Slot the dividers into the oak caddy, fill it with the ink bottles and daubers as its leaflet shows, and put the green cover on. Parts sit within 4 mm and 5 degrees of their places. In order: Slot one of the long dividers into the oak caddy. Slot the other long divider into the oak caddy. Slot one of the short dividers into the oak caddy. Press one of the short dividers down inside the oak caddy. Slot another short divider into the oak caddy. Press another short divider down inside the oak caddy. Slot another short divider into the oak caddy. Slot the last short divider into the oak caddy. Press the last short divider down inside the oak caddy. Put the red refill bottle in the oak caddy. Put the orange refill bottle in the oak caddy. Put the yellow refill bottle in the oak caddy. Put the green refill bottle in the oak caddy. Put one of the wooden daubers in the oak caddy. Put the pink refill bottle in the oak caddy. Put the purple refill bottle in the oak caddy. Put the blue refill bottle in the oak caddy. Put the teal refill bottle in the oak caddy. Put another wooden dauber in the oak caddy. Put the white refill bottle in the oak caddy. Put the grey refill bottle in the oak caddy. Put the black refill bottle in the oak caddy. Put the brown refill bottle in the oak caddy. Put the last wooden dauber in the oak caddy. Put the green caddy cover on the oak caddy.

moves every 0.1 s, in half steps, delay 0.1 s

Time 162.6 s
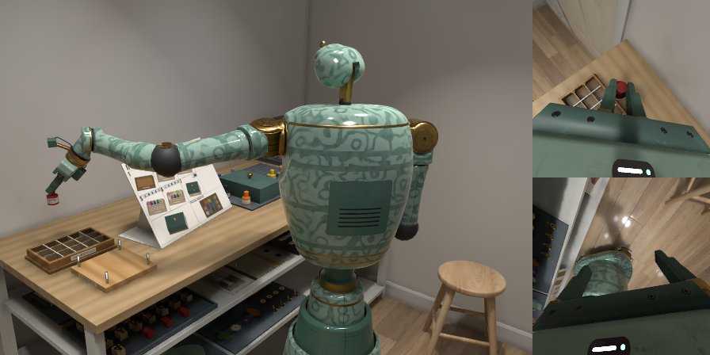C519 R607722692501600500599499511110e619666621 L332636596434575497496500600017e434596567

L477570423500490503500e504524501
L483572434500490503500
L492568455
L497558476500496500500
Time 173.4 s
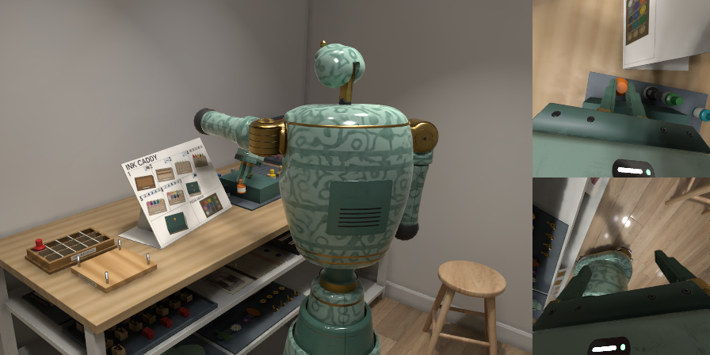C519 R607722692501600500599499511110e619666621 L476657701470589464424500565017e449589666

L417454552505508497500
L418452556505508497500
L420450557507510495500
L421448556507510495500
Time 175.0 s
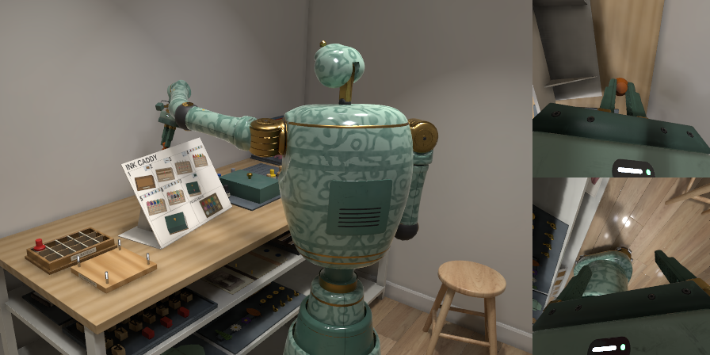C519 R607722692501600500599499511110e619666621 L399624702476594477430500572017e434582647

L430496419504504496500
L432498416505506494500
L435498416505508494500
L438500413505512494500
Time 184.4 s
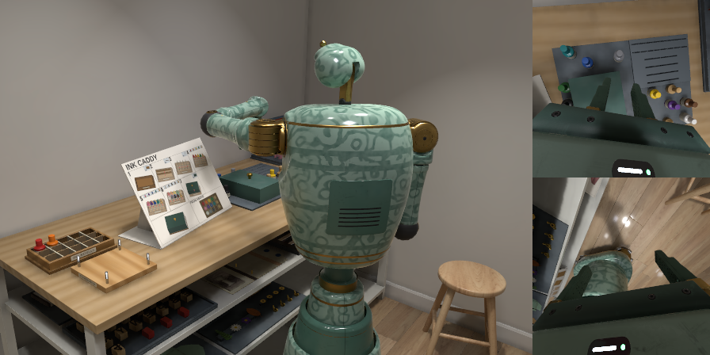C519 R607722692501600500599499511110e619666621 L484639755477589539587500550036e460594674

L588546548503514503500
L584546547504514501500
L574550544504514501500
L555552535503512500500
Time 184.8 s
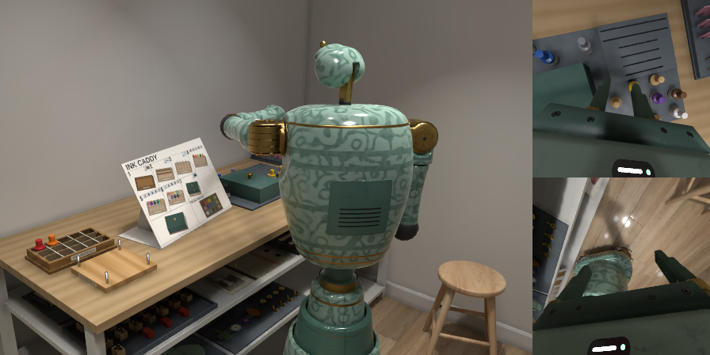C519 R607722692501600500599499511110e619666621 L500648764480589542591501542036e473597680

L535554523503508500500
L516544512
L504530504
L499516501
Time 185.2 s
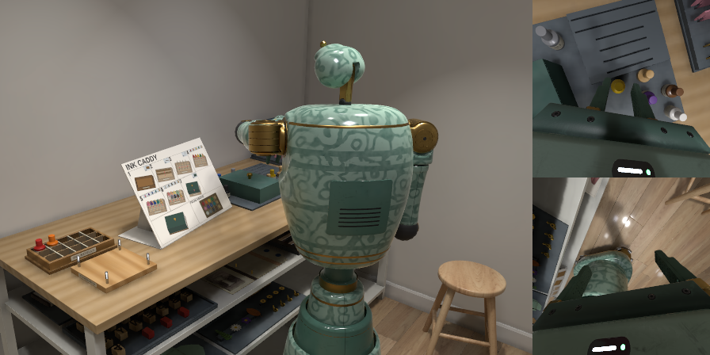C519 R607722692501600500599499511110e619666621 L509659770482588544593500537036e485603682

hold
hold
hold
hold
hold
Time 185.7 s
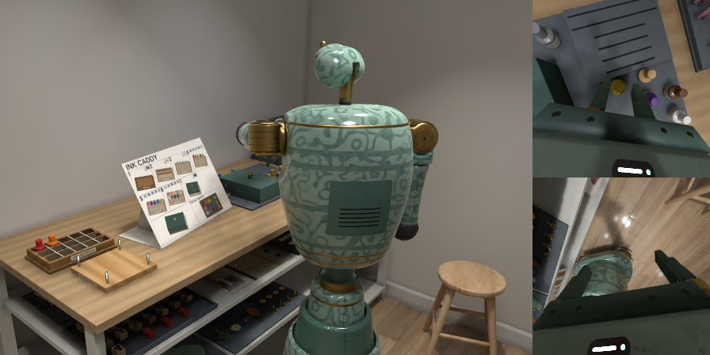C519 R607722692501600500599499511110e619666621 L509661770482588544593500537036e485604682

L499498499
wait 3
L500508497
L500518497
L500530497
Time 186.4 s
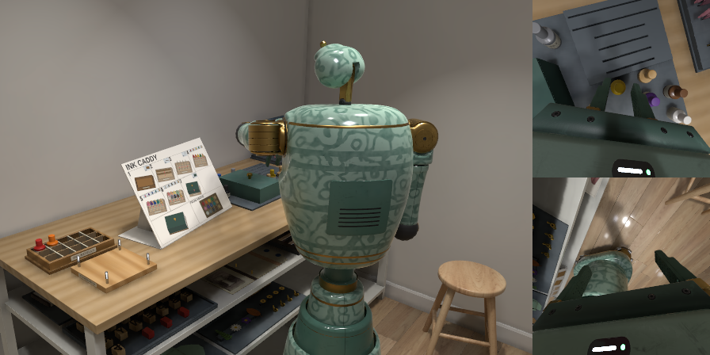C519 R607722692501600500599499511110e619666621 L509663770482588544593500537036e485605682

L501534499
L501530499
L501518499
L501508499
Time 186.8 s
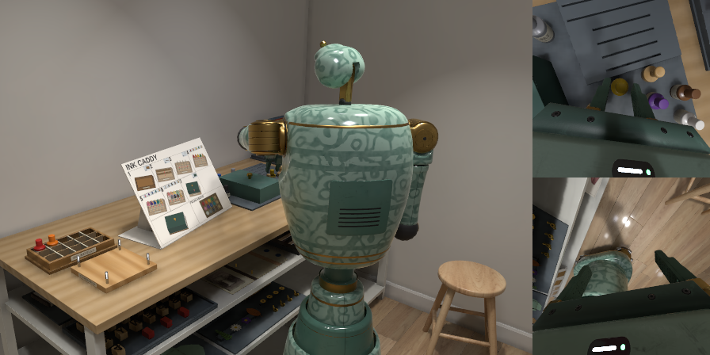C519 R607722692501600500599499511110e619666621 L509669770482588544593500537036e487608681

hold
hold
L500498500500500500464
hold
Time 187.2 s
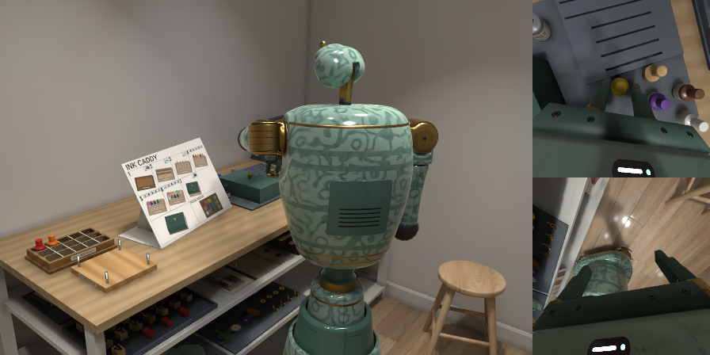C519 R607722692501600500599499511110e619666621 L509670770482588544593500537036e487608681

hold
hold
hold
L500490497
L499476499
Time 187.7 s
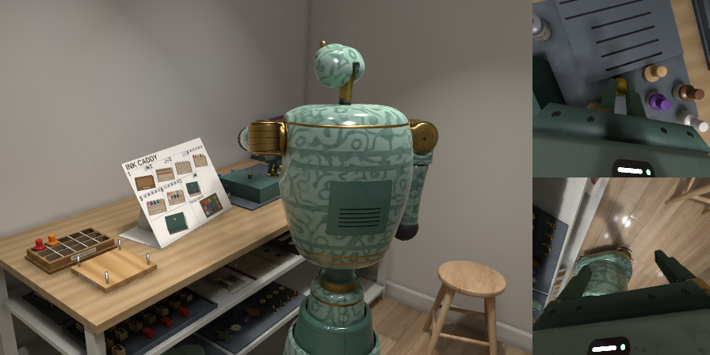C519 R607722692501600500599499511110e619666621 L509670770482588544593500537017e487608681

L491458495
L480442490500498500500
L456436480499494499500
L433438470499490499500e428464485
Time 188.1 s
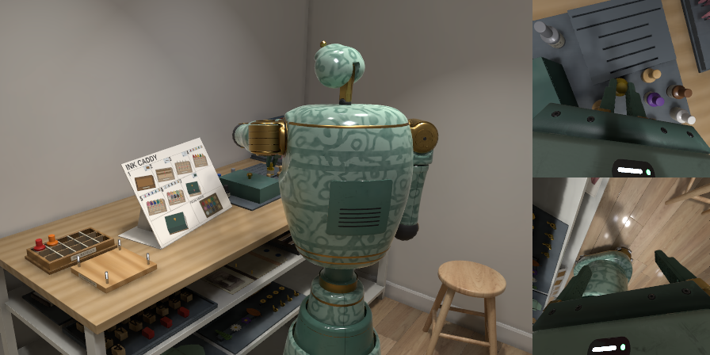C519 R607722692501600500599499511110e619666621 L504658768482588544592500538017e479603681

L420444464499488499500
L413448460496488499500
L410452460496488499500
L410454460496486499500
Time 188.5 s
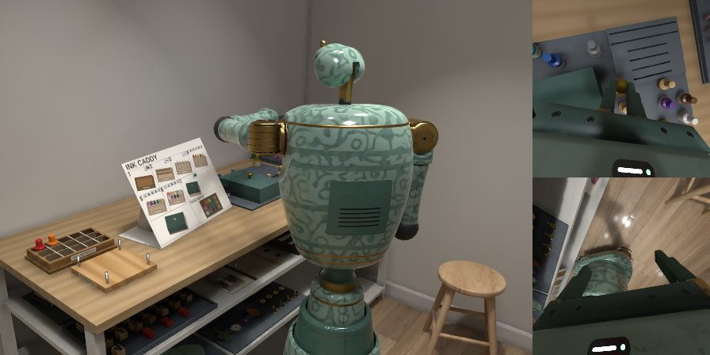C519 R607722692501600500599499511110e619666621 L487647760479588542589500546017e462597674

L411454462496486499500
L410450463496488499500
L411448464496488499500
L411446464496486499500
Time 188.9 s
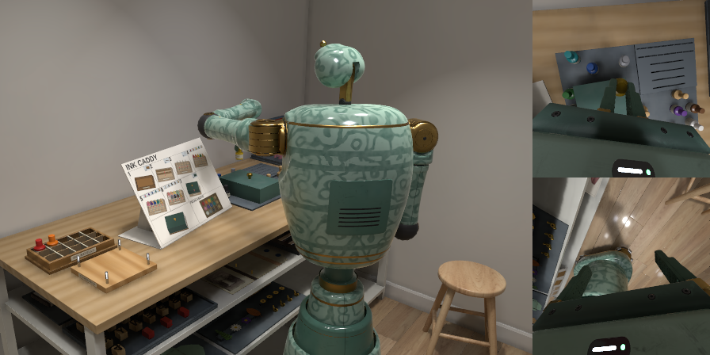C519 R607722692501600500599499511110e619666621 L468636752476590537584500554017e450592666

L413448463497486497500
L413450460499488499500
L414454456499488499500
L415458451497486500500
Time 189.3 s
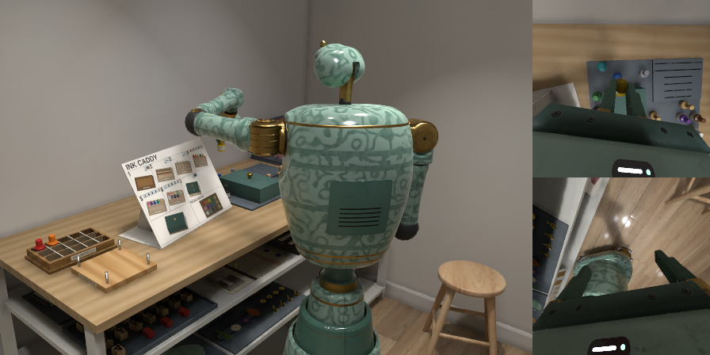C519 R607722692501600500599499511110e619666621 L449626744474590534579499561017e441588657

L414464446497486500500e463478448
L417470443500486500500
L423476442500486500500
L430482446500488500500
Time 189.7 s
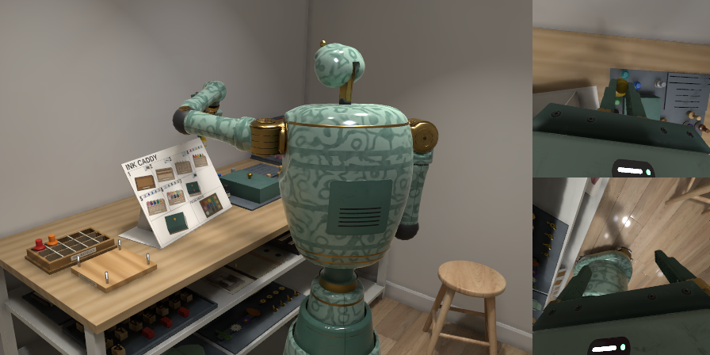C519 R607722692501600500599499511110e619666621 L431619732471591531572499569017e433585645

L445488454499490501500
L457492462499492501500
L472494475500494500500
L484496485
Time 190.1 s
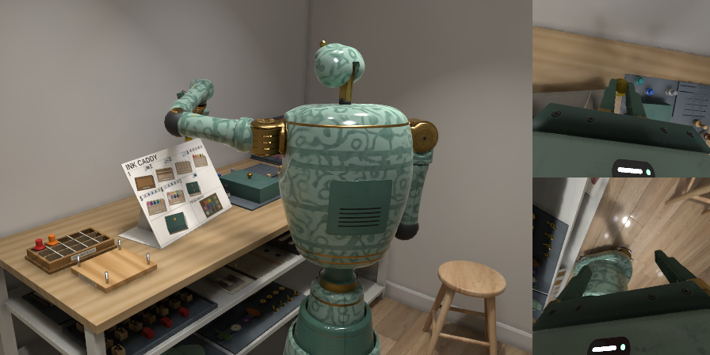C519 R607722692501600500599499511110e619666621 L421618724469591529568500573000e429584638

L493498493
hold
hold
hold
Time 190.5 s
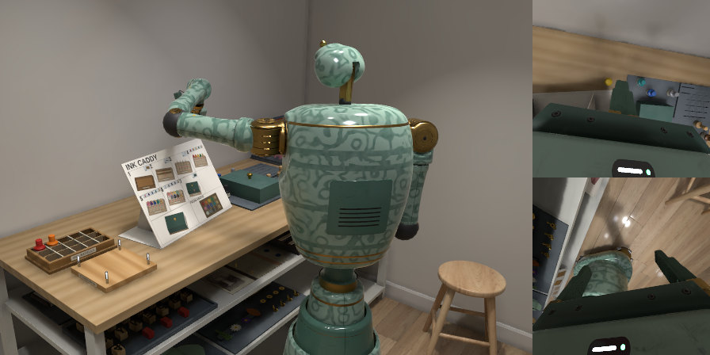C519 R607722692501600500599499511110e619666621 L420617723469591529568500574000e429585637

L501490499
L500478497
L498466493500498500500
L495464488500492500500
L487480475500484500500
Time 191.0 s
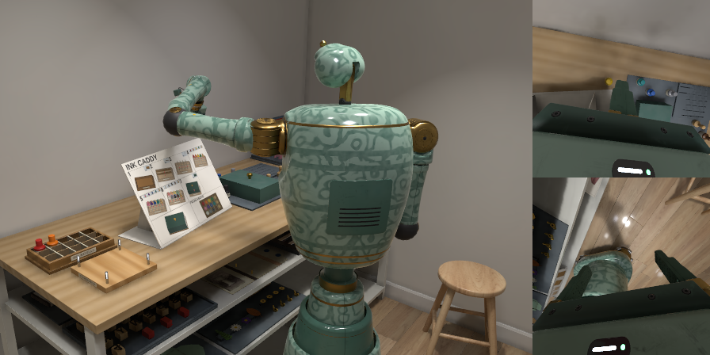C519 R607722692501600500599499511110e619666621 L420612722469591529567500575000e429583637

L478500462500478500500
L466516448499474499500
L455524442497470497536
L443524441496466496500
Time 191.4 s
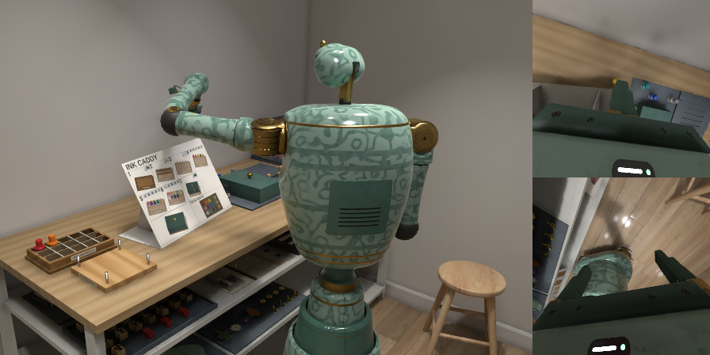C519 R607722692501600500599499511110e619666621 L415612715465591524555499583000e427583632

L437520447495466493500
L436520454497468492500
L441522464498472493500
L453522475498478493500
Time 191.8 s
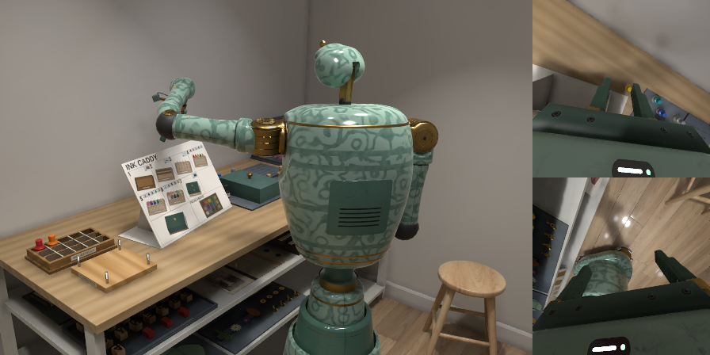C519 R607722692501600500599499511110e619666621 L402617703465593512533500594036e425584626

L465518480497484495500
L477512487498490496500
L487508491500492500500
L494502495500496500500
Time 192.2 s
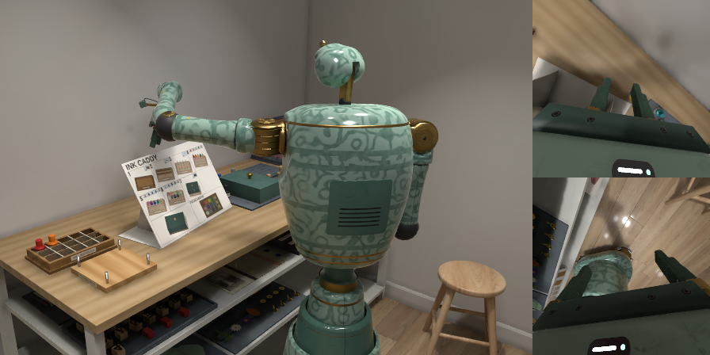C519 R607722692501600500599499511110e619666621 L394622699468595507520500598036e425585626

L499500499
hold
hold
hold
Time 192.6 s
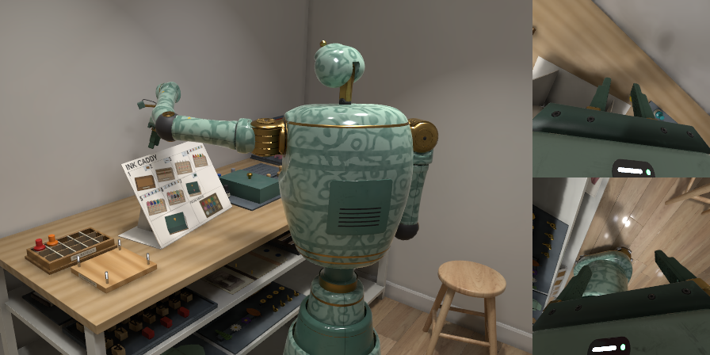C519 R607722692501600500599499511110e619666621 L393622698468595506519500598036e425585626

hold
hold
L503498500
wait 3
B501499500
B503497500
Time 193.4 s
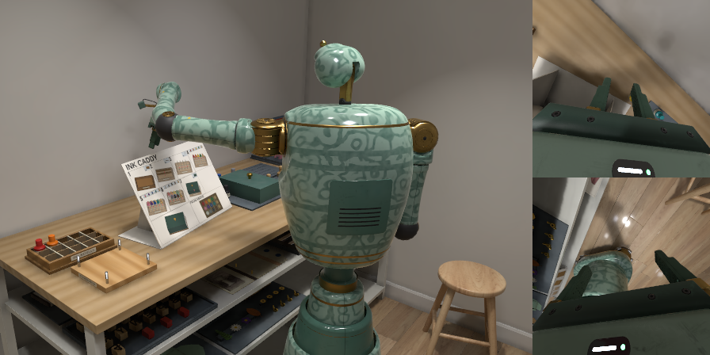C519 R607722692501600500599499511110e619666621 L394622698468595506519500598036e425585626

B506493500
B510489500
B514486500
B517483499
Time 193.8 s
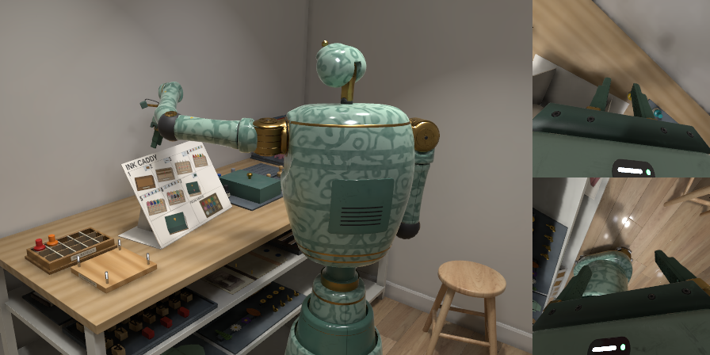C519 R609722694501600500599499511110e622666624 L396622701468595506519500598036e428585629

L500500500 B519480499
B522477500
B525474500
B527472499
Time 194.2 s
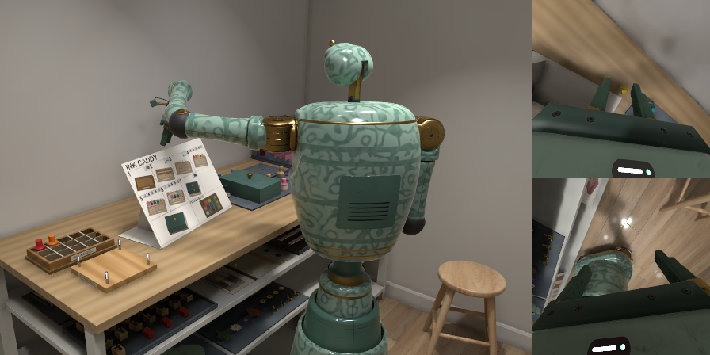C519 R617722704501600500599499511110e629666633 L403622710468595506519500598036e435585638

B528470499
B530468500
B531467500
B531467499
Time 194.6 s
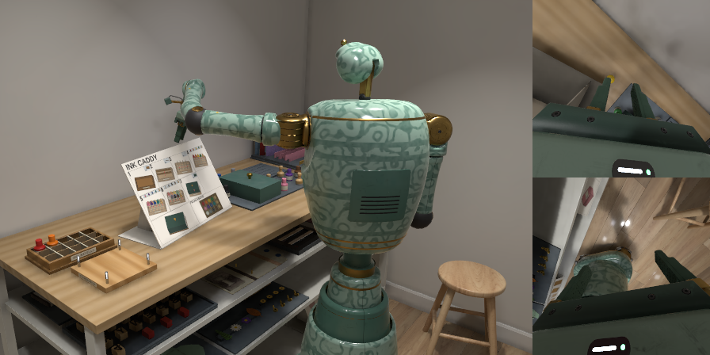C519 R628722717501600500599499511110e640666646 L415622724468595506519500598036e446585652

B532467499
B532467499
B531467499
B530468499
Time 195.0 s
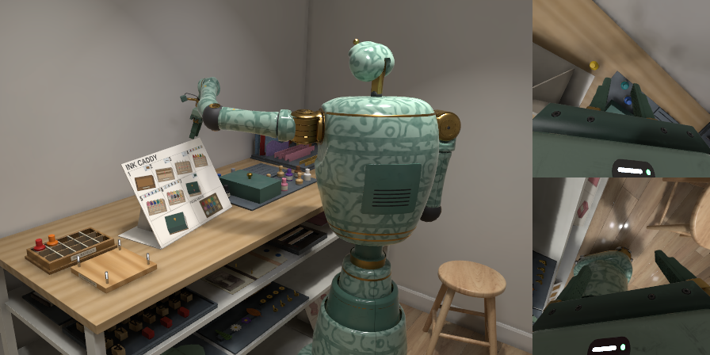C519 R641722732501600500599499511110e653666661 L428622740468595506519500598036e459585667

B529470500
B527472500
B525474500
B523476499
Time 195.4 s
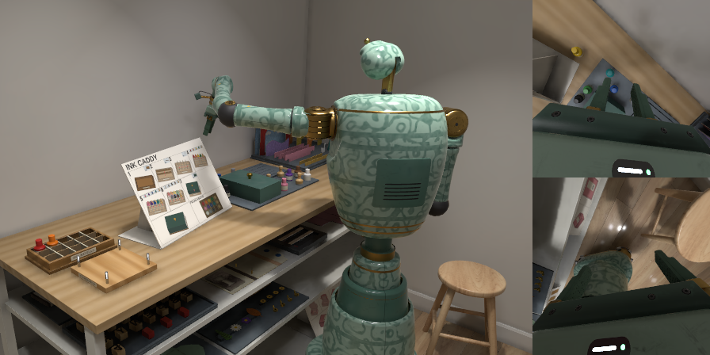C519 R654722748501600500599499511110e667666678 L441622756468595506520500598036e473585684

B519479499
B516482500
B514486500
B511489500
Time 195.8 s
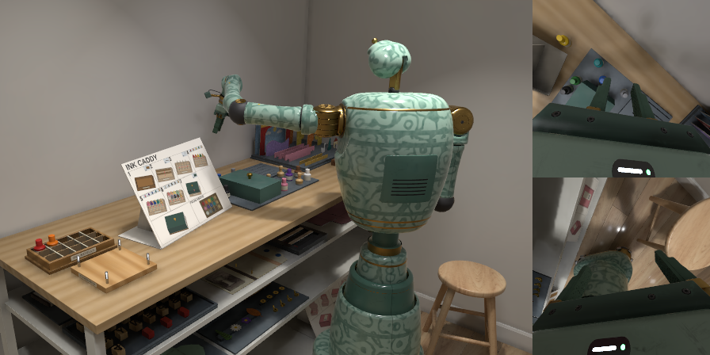C519 R662722756501600500599499511110e674666686 L449622765468595506520500598036e480585692

B507493500
B503497500
hold
hold
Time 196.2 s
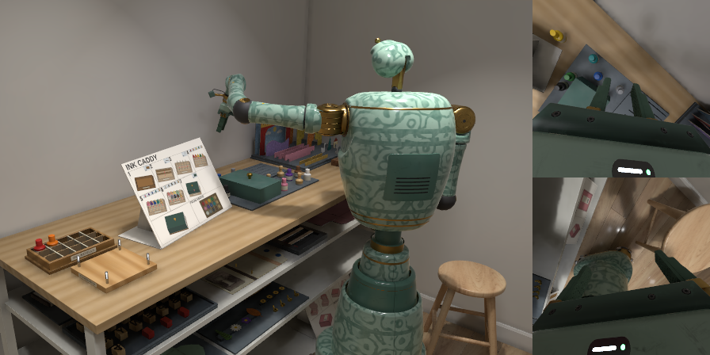C519 R664722759501600500599499510110e676666688 L451622768468595506520500598036e482585695

hold
hold
hold
hold
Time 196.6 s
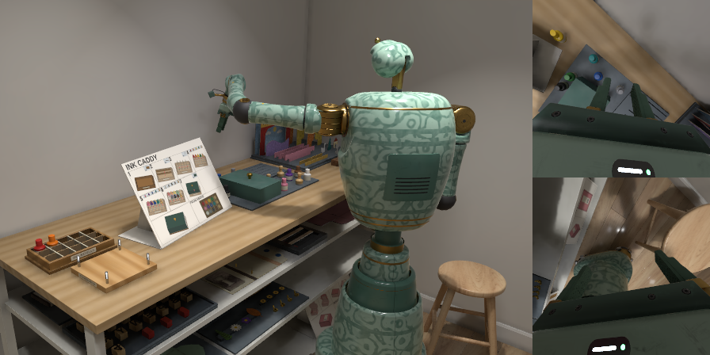C519 R664722759501600500599499510110e676666688 L451622768468595506520500598036e482585695

L494504495502496501500
L487508491500492503500
L470516482500486506500
L457526476501478508500
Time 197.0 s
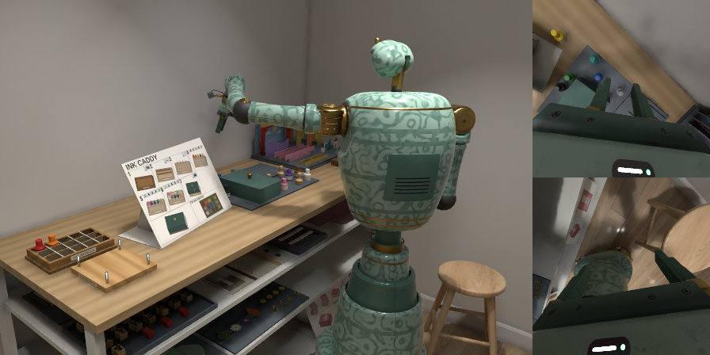C519 R664722759501600500599499510110e676666688 L449623767467594506517500599036e482585694

L444534470501472511500
L436538463501468511500
L435540459499466513500
L436540458499466513500
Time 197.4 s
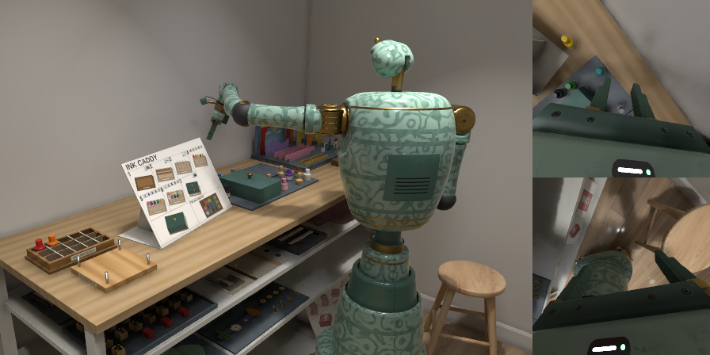C519 R664722759501600500599499511110e676666688 L436631759459591497494500600036e481588692

L442540457499466513500
L448540453497466513500
L455540445495466515500
L465540440497466513500
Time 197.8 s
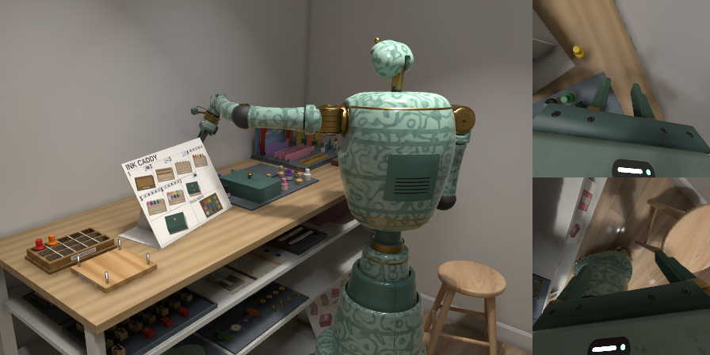C519 R664722759501600500599499510110e676666688 L424640749453587484469500595036e481591693

L473540434495466512500
L481540428494464510500
L486540424494464510500
L490540423494466510500
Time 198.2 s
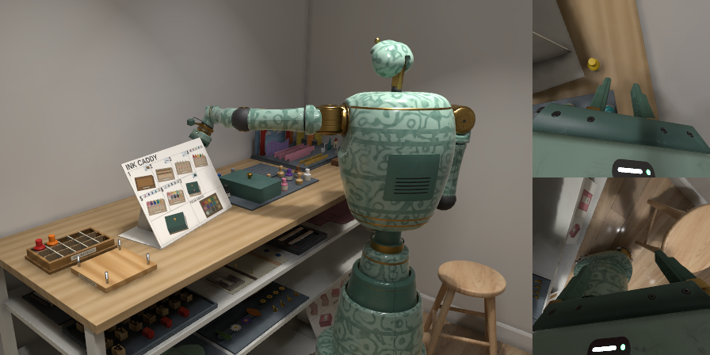C519 R664722759501600500599499510110e676666688 L418649735452582468445500583036e481593690

L493538425492468509500
L494536431491470508500
L495534442492474506500
L497530458496480505500
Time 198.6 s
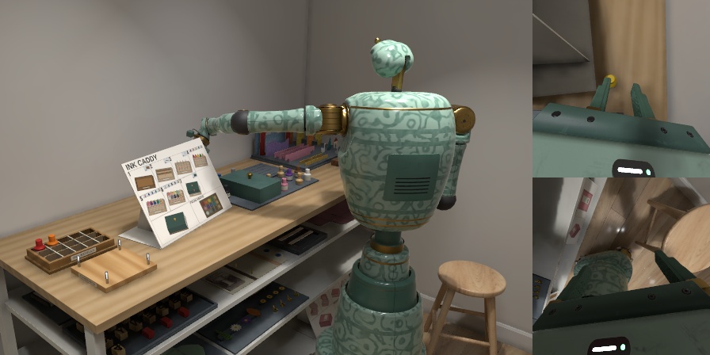C519 R664722759501600500599499510110e676666688 L417658719456576453427500568036e481596689

L498522475497488503500
L501516487
L501508496
hold
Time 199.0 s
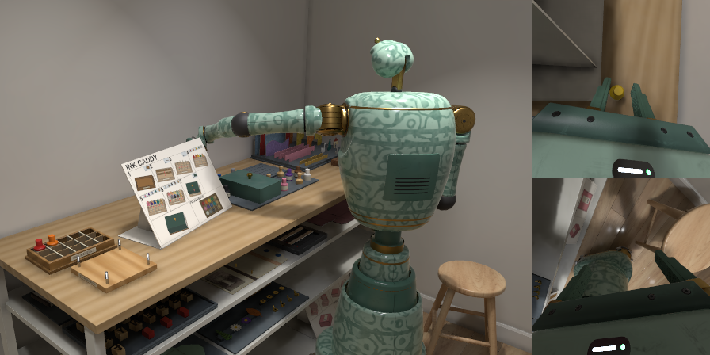C519 R664722759501600500599499510110e676666688 L416662715458575448422500563036e481597689

hold
L500508500
L502518501
L502530501
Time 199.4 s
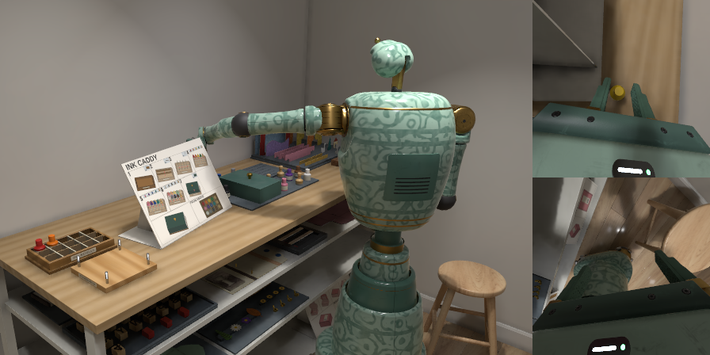C519 R664722759501600500599499510110e676666688 L416664714458575448422500563036e481598690

L500536500
L500530500e503510521
L500518500500500500500
L500508500
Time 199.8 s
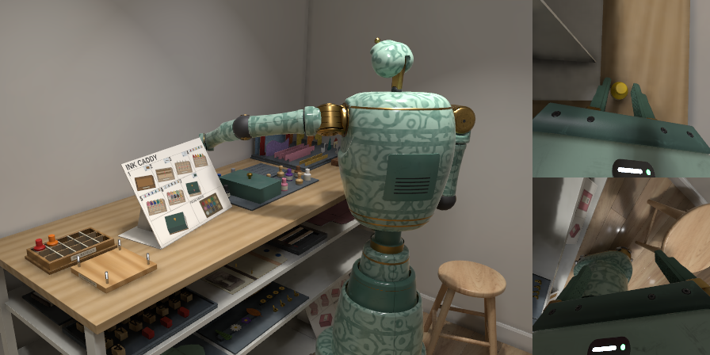C519 R664722759501600500599499510110e676666688 L416670715458574448422500563036e482600693

hold
hold
L500498500500500500464
hold
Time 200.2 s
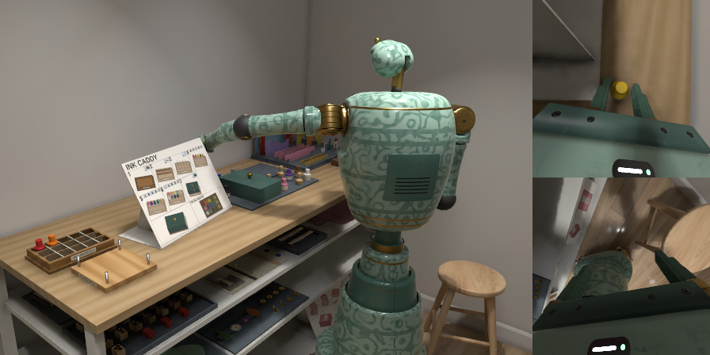C519 R664722759501600500599499511110e676666688 L416671715458574448422500563036e482600694

hold
hold
hold
L501490498
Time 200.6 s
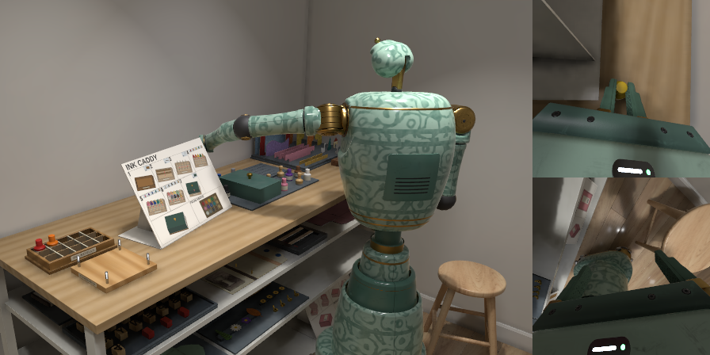C519 R664722759501600500599499510110e676666688 L416671715458574448422500563017e482600694

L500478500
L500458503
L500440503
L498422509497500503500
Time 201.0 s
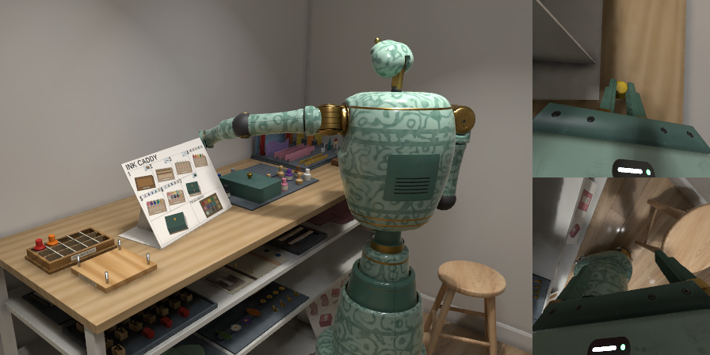C519 R664722759501600500599499510110e676666688 L416665715458575448422500563017e482598692

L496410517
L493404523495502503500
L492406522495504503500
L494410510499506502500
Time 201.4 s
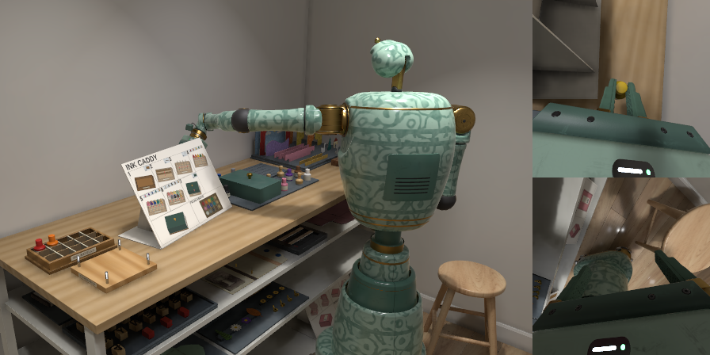C519 R664722759501600500599499510110e676666688 L415646719456573447423500564018e481593690

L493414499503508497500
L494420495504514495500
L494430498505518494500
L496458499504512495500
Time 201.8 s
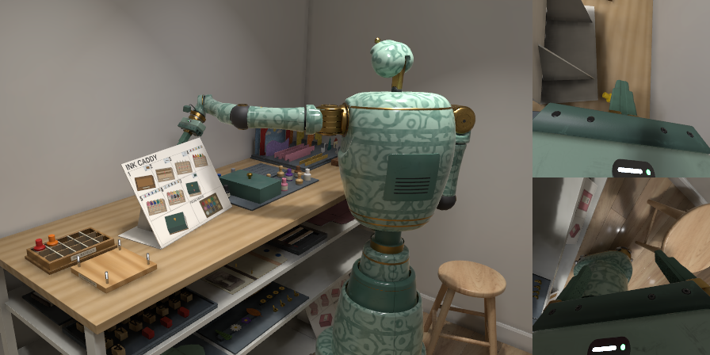C519 R664722759501600500599499511110e676666688 L413626719454576454430500571000e480588685

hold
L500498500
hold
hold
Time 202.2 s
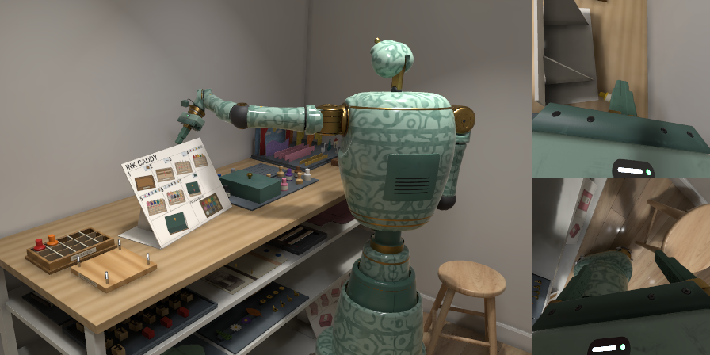C519 R664722759501600500599499511110e676666688 L413625719453576455431500572000e480588685

L501500498500500500540
L502508501500500500540
L502522501500502500540
L503542505500504500527
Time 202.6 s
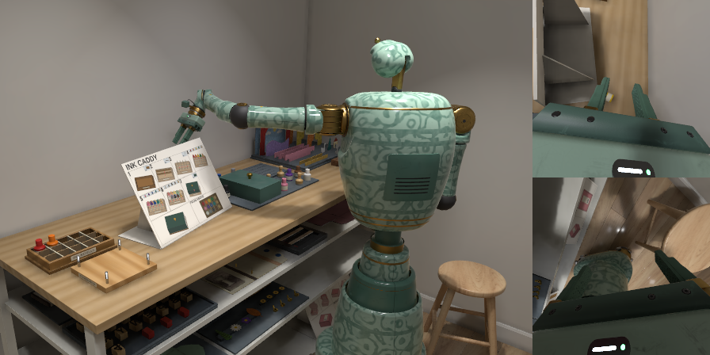C519 R664722759501600500599499510110e676666688 L413627720453576456431500573052e480588684

L503560508499506502500
L506580511499508502500
L508594512500510500500
L510594506500512500500
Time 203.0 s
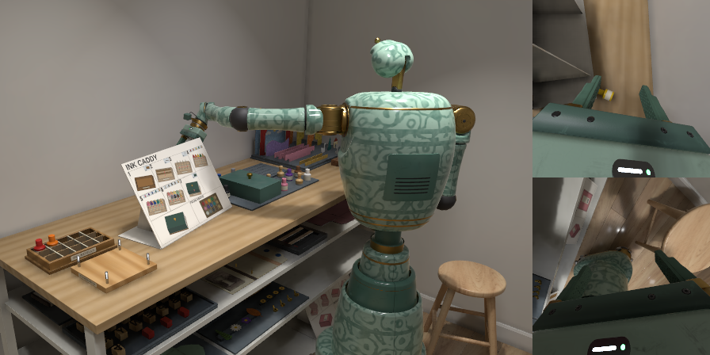C519 R664722759501600500599499510110e676666688 L414643722450575457435500576067e480591685

L513588498502512501500
L515578489502514501500
L516570482501514498500
L516558479501514498500
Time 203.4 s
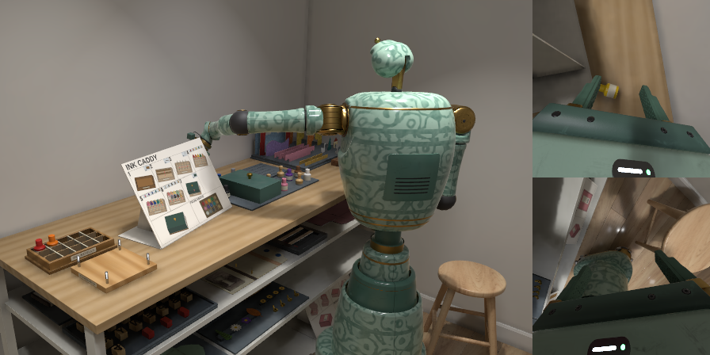C519 R664722759501600500599499511110e676666688 L417661720445575462443500582067e480594682

L514546481501512498500
L510530485500508500500
L505518491500504500500
L504508495
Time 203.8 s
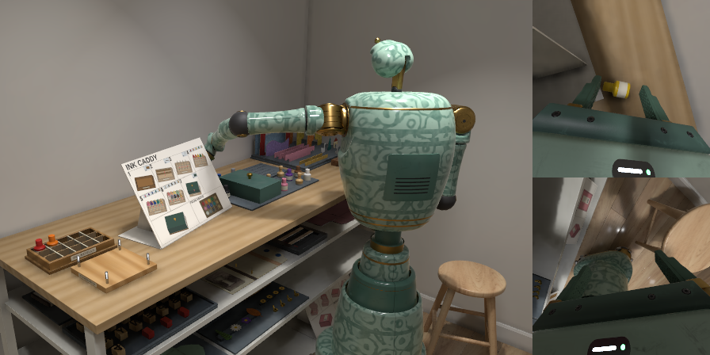C519 R664722759501600500599499510110e676666688 L419668717443575466449500586067e480594678

hold
hold
hold
L498504499
L497512497
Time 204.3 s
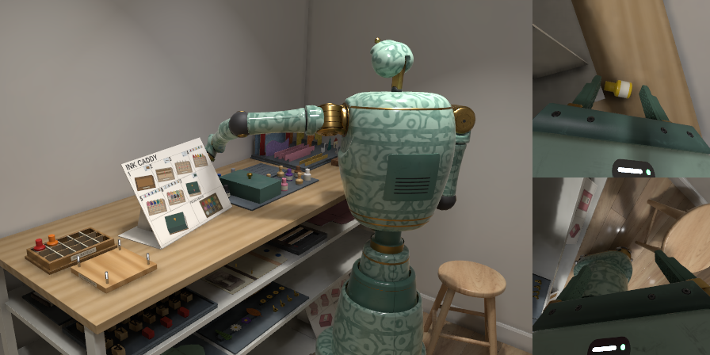C519 R664722759501600500599499511110e676666688 L419669717443575466449500586067e480594678

L497522495
L497530495500502500500
L498532496
L501528498
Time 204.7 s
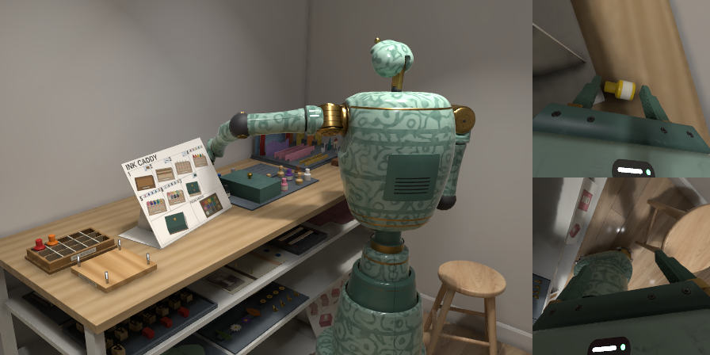C519 R664722759501600500599499510110e676666688 L418675716443575466449500586067e480596680

L502522501
L500514500
L500506500
hold
